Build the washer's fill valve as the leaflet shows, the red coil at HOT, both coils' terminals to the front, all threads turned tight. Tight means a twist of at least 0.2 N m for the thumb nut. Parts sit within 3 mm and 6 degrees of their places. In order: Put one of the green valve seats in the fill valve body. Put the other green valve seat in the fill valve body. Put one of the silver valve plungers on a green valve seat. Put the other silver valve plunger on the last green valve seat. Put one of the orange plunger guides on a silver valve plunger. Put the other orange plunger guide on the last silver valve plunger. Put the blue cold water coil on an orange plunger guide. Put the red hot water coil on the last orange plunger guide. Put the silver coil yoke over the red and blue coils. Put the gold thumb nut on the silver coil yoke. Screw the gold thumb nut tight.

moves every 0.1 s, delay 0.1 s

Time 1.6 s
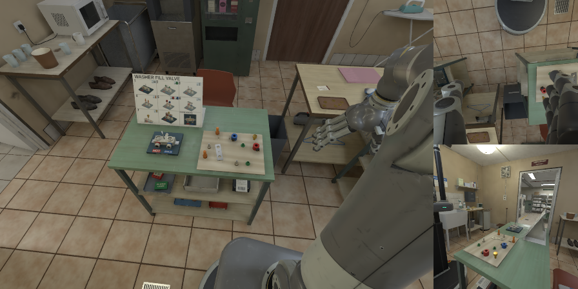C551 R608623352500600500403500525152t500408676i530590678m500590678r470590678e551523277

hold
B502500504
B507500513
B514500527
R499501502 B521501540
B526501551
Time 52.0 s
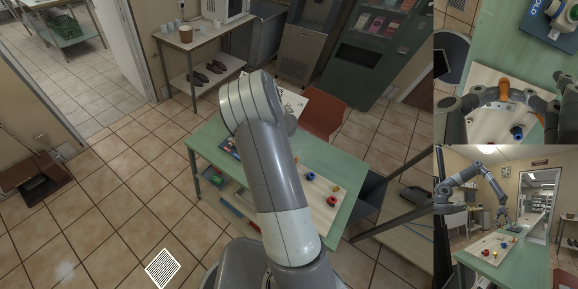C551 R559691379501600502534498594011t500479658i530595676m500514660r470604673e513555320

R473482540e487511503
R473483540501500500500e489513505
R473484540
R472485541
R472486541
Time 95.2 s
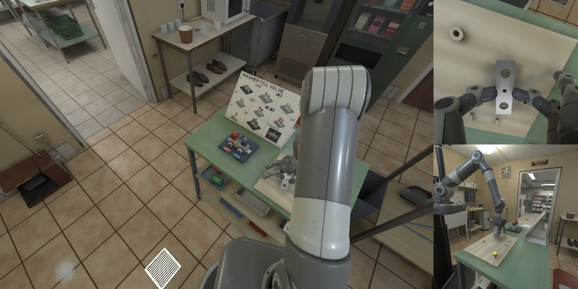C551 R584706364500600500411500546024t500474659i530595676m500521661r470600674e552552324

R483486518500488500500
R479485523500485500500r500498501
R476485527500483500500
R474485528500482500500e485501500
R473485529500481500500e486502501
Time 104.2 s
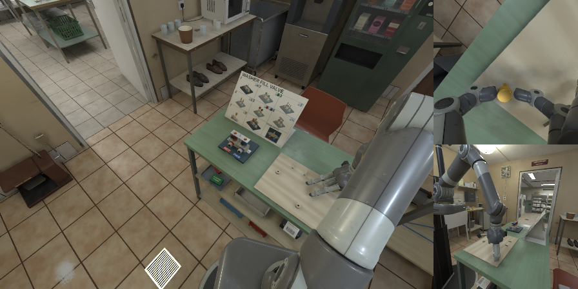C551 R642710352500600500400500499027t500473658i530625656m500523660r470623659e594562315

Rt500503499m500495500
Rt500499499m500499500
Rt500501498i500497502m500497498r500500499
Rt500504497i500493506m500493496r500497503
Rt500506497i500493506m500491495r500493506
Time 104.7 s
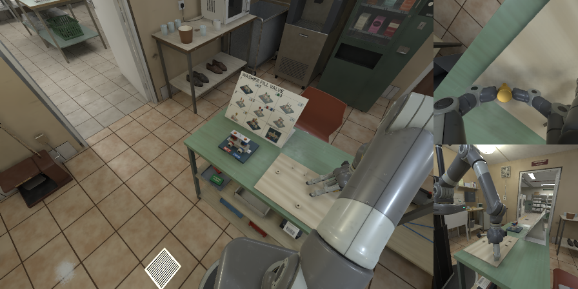C551 R642710352500600500400500499023t500474658i530623658m500520660r470621660e594562315

R500496500t500505498i500492506m500492496r500492506
R500492500t500506499i500492506m500491497r500491506
R500488500i500492506r500493505
R500487499t500506498i500492505r500492505
R500489500i500492505m500491496r500492505
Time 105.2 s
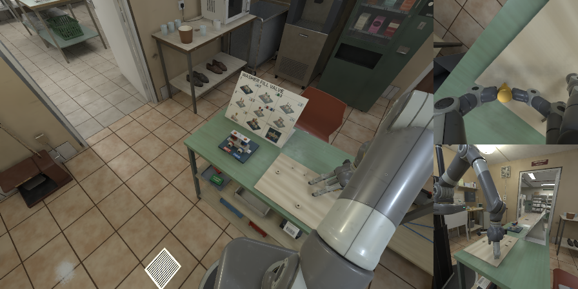C551 R642706352500600500400500499020t500475658i530612667m500519660r470611668e593560314

R500492500i500492505
Ri500492505r500494503
Ri500492504r500495502
Ri500493504r500495502
R500499500i500494503r500495502
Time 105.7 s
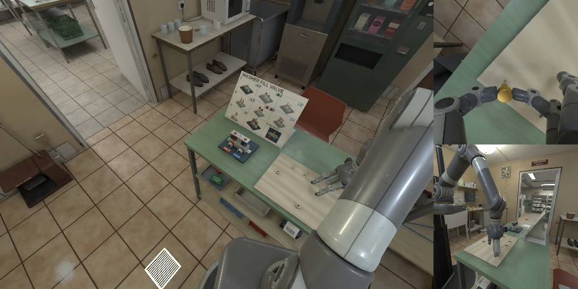C551 R642703352500600500400500499020t500475658i530600674m500519660r470600674e592558313

Rr500495502
hold
R498498501
R495494503500499500500
R487489508500496500500
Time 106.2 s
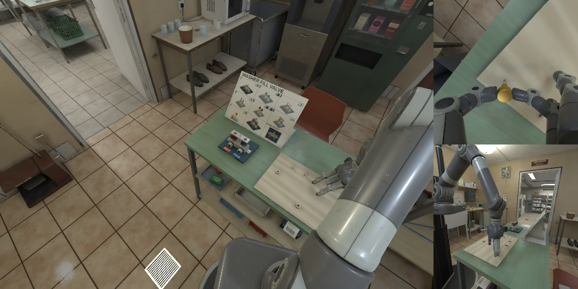C551 R641703353500600500400500499020t500475658i530595676m500519660r470595676e592558313

R477487515500493500500
R467487521500491501500
R460487525500489501500e476491506
R457487527499487500500
R456487528499487500500
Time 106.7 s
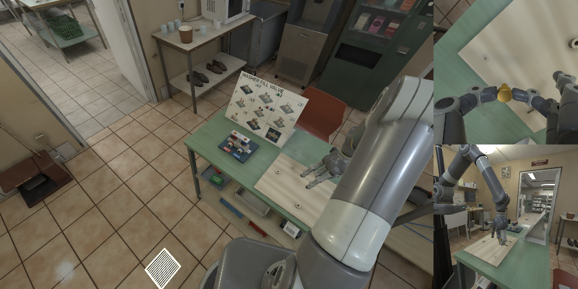C551 R625696363500600500402500483020t500475658i530595676m500519660r470595676e583552314

R455488528500487501500
R456488528500487501500
R455488528500487501500
R455489528500487500500
R455490528500487500500e478500508
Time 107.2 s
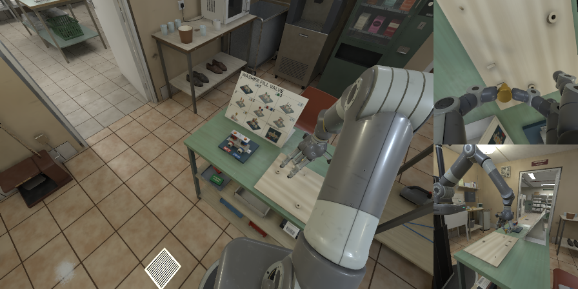C551 R600689378499600500409499459020t500475658i530595676m500519660r470595676e571549317

R456490528500487501500e478501509
R455490528500487501500e481503508
R456490528500487501500
R455490529500487500500
R455490529500487500500
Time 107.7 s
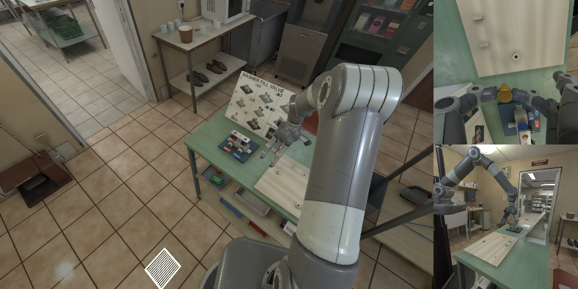C551 R576683394498600499422498437020t500475658i530595676m500519660r470595676e560550321

R455491529500487501500
R456492528500487501500
R455493528500487500500
R454493529500487500500e479515514
R456494527500488501500t500505498i500499500m500490495e479516514
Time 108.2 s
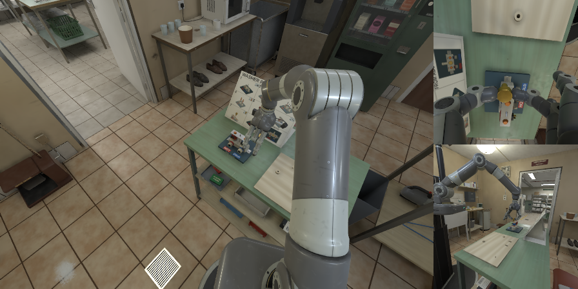C551 R551679410499600498440497420020t500475658i530595676m500519660r470595676e551555327

R460497525500489501500e483518514
R467501522500490500500
R474507517501492500500
R483510510501495500500
R493510504
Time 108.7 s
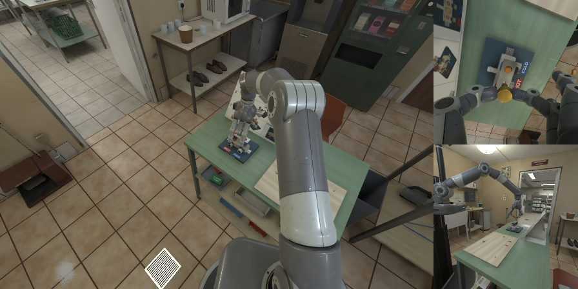C551 R532680421499600497456497410020t500475658i530594676m500519660r470595676e542566335

R499507501
R501503500
hold
hold
R500500500501500500500
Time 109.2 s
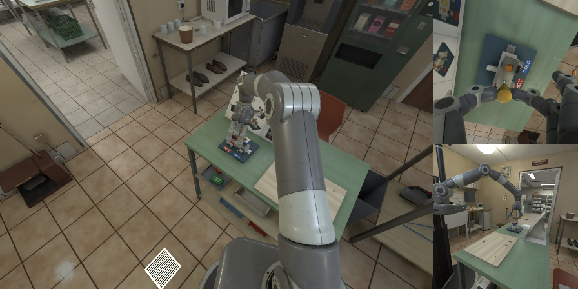C551 R531682422499600497457497410020t500475658i530594676m500519660r470595676e541568336

R501502499
R500503499501500500500
R500504500
R500505500
R500506500
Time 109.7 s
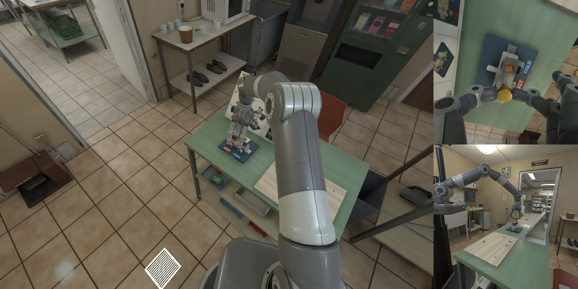C551 R531684422499600499457498410020t500475658i530594676m500519660r470595676e541568336

R500505500
R500505500
hold
hold
hold
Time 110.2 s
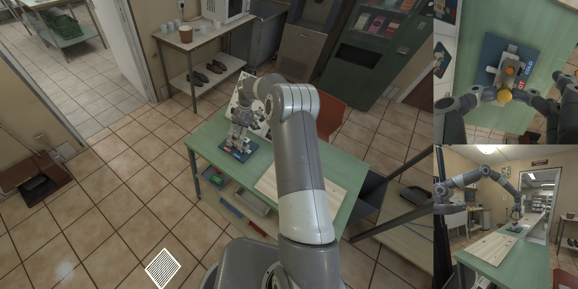C551 R531687422499600499457498410020t500475658i530594676m500519660r470595676e542570337

R500500500500514500500t500507498m500488494
R500500500500530500500m500487493
R500500500500543500500
R500499500500551500500
R500499500500553500500e482499497
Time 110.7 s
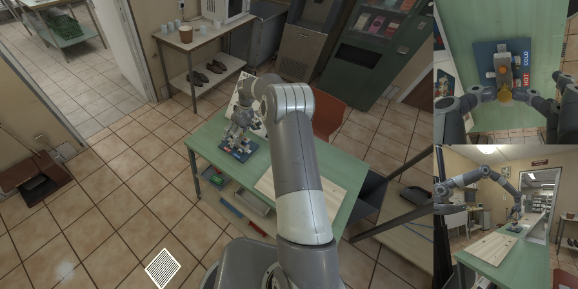C551 R531687422498600499419498442020t500475658i530594676m500519659r470595676e539569337

R500500500500554500500
R500500500500554500500
R500500500500554500500
R500500500500554500500
R501500500500554500500e479504499
